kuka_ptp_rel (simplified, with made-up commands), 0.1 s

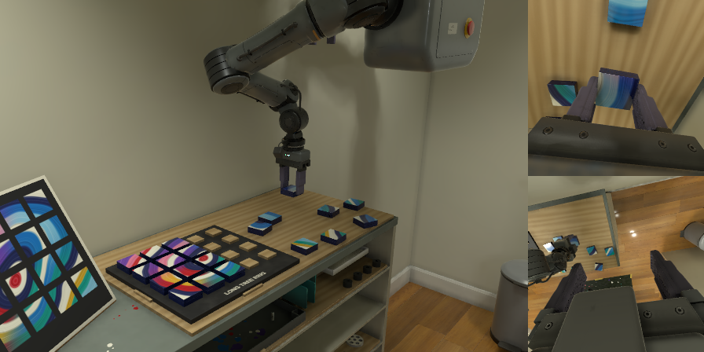R joints 138 33 -116 119 -73 35 172, 407 -157 508, 0 0 -100, 0 -100 0, 94. L joints 61 24 -102 102 -71 -31 75, 325 81 87, 0 0 -100, 100 -1 0, 49. Torso joints 736. Base. Camera -545 1195 577, 63 -71 -31, -75 -66 1

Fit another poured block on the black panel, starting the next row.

R: PTP_REL {A1 -0.22, A2 0.05, A3 -0.05, A4 0.20, A5 0.16, A6 -0.28, A7 0.18}
L: PTP_REL {A1 0.25, A2 4.73, A3 -0.39, A4 1.68, A5 1.80, A6 0.29, A7 -3.57}
L: GRIP(40.2)
SET_torso({t1 2.0})
